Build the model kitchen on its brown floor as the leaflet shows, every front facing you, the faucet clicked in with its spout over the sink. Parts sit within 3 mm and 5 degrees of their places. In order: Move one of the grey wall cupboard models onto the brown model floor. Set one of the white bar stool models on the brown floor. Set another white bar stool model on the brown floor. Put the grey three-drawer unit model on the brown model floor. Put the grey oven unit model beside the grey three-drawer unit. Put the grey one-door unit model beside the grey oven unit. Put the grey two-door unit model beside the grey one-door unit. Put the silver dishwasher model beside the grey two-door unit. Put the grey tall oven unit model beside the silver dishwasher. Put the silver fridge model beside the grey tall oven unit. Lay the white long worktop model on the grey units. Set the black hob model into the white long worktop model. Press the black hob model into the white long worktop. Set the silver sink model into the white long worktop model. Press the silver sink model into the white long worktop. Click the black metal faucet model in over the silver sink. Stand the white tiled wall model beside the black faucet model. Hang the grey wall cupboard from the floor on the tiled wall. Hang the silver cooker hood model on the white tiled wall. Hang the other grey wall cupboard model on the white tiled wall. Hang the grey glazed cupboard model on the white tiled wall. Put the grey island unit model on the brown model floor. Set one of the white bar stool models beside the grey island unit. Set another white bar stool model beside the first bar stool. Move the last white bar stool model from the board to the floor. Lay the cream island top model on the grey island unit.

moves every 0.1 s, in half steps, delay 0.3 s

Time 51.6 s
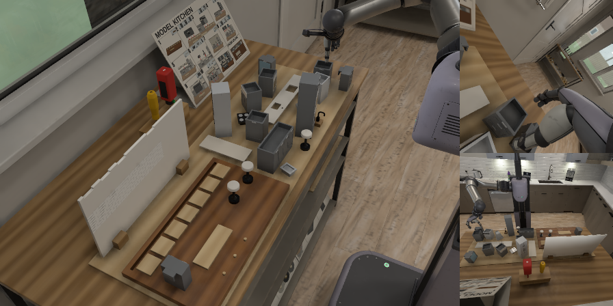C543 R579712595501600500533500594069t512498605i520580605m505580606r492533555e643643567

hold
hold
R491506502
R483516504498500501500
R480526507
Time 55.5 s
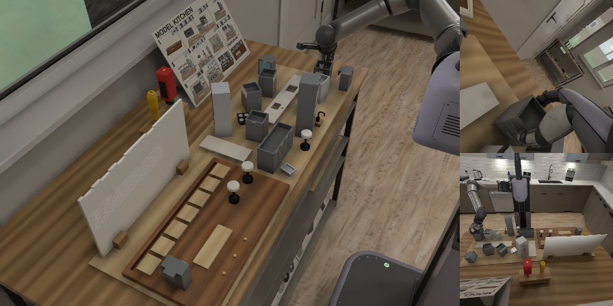C543 R576724598500600499536501593049t513507605i520569605m505569605r492534548e635646567

R479388478500492500500
R460422463500484500500
R443460446500478500500
R428486430500472500500
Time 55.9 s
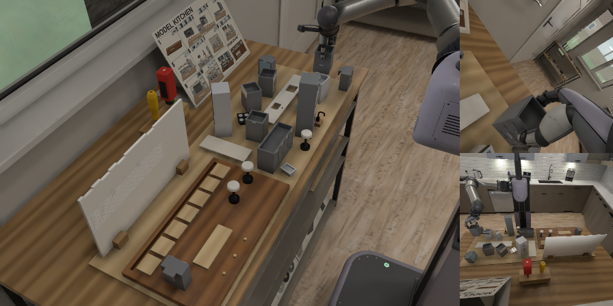C543 R575705597499600499535501594049t513507605i520569605m505569605r492535547e640641567

R417498421499466498500e439486487
R407498406500462500500e432486482
R401498395500458500500e425488477
R400498385498454501500t500515499r500501500e423484471
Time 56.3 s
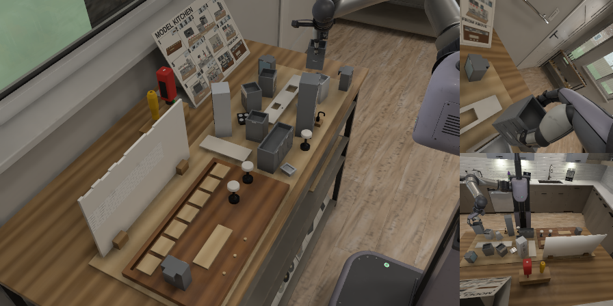C543 R565700588500600499523501597049t513507605i520569605m505569605r492536547e636637565

R403498380498454501500e423488468
R409496375498452501500e426490466
R417498368498454501500e428492462
R424496365500454500500e431490456
